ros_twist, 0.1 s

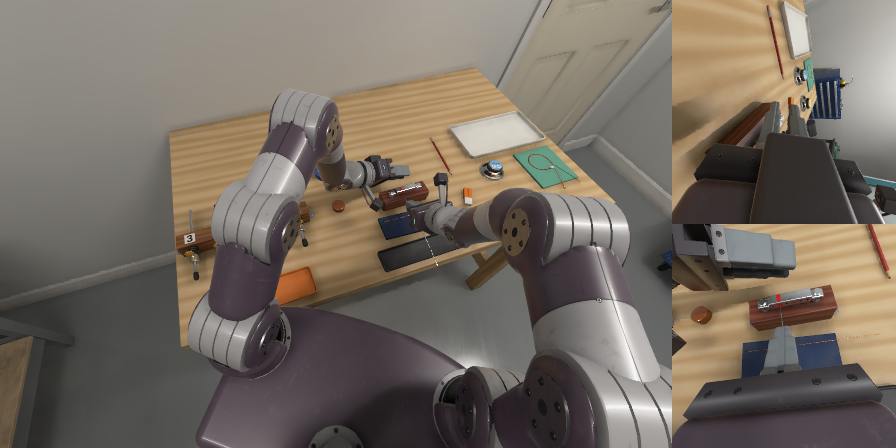R 508 -35 911, 60 44 -67, 59 -81 0, 0. L 595 11 939, 62 -69 -37, -13 -56 82, 15. Camera 9 21 1561, 50 16 -85, 30 -95 0

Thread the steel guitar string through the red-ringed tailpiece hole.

right_twist: {linear: {x: 0.000, y: 0.000, z: 0.000}, angular: {x: 0.00, y: 0.00, z: 0.00}}
right_gripper: {position: 0.000}
left_twist: {linear: {x: 0.000, y: 0.000, z: 0.000}, angular: {x: 0.00, y: 0.00, z: 0.00}}
left_gripper: {position: 0.015}
